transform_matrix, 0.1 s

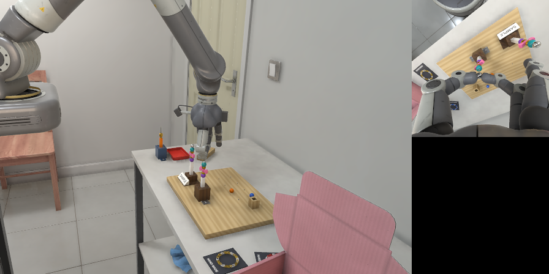R 576 -124 178, 1 1 -100, 59 81 1, 6, tips 0 -18 157, 30 100 174, 0 12 160, -30 109 169. Base. Camera 148 -997 602, 41 84 -35, 90 -42 5
matrix: -0.809 0.588 0.008 0.576 0.588 0.809 0.007 -0.124 -0.003 0.010 -1.000 0.178; gripper: 0.006; thumb: 0.000 -0.018 0.157; index: 0.030 0.100 0.174; middle: 0.000 0.012 0.160; ring: -0.030 0.109 0.169
base: 0.000 0.000 0.000

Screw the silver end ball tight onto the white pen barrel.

matrix: -0.806 0.592 0.003 0.575 0.592 0.806 0.001 -0.125 -0.002 0.002 -1.000 0.177; gripper: 0.000; thumb: 0.000 -0.015 0.156; middle: 0.000 0.007 0.157; ring: -0.030 0.107 0.171
